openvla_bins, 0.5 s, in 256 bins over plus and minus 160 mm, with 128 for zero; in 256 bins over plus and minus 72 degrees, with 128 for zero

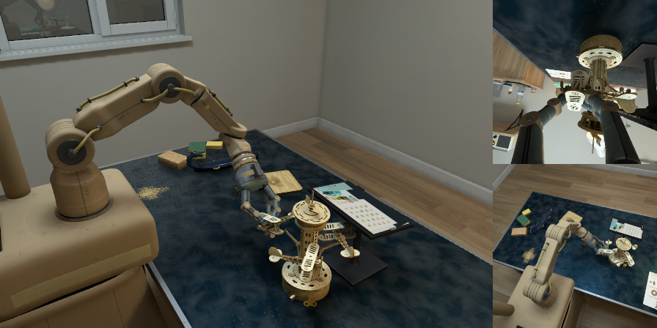R 44 120 855, 34 86 -37, 84 -10 53, 11, tips 0 -16 122, 10 5 123, -10 15 123. Camera 1399, -1 -89 -46

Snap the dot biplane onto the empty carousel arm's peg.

130 136 139 115 129 88 0 128 128 128 128 128 128 128 128 128
